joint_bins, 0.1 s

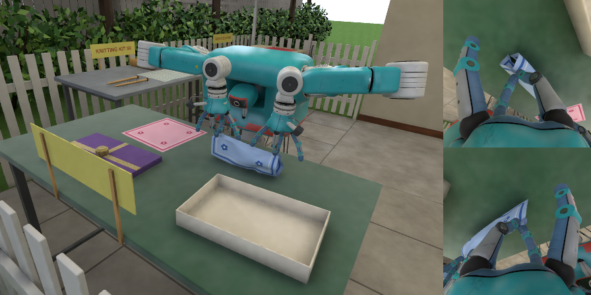R joints 104 22 -74 94 100 -86 -92, 375 51 900, -1 4 -100, -100 -10 0, 0, tips 0 -2 124, 75 0 122, 0 10 124, -79 0 121. L joints 91 80 -75 129 -76 82 74, 367 262 898, -1 -5 -100, 99 11 -2, 0, tips 0 6 124, 75 0 122, 0 -6 124, -76 0 122. Torso joints 324. Base. Camera 1113 539 1284, -76 -48 -44, -55 83 5

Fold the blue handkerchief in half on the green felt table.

124 126 126 121 125 130 121 0 128 128 128 128 128 128 128 128 128 128 128 128 124 123 126 121 123 126 124 1 128 128 128 128 128 128 128 128 128 128 128 128 128 128 128 128
